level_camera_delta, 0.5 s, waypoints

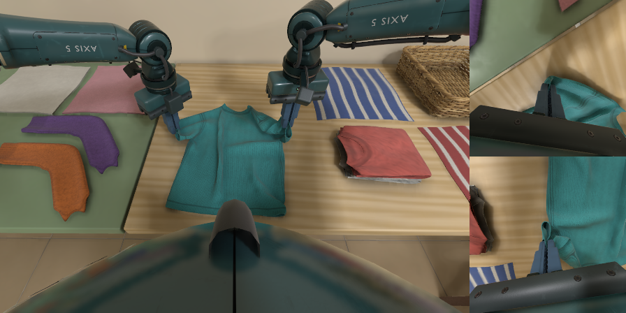R 124 359 387, 0 100 0, -99 0 -13, 3. L -155 395 403, -1 100 -1, 70 1 72, 3. Base. Head 0 52. Camera 427, 0 79 62, 100 0 0

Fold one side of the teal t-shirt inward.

R518509507500533499502 L490501500500500500497 E501500
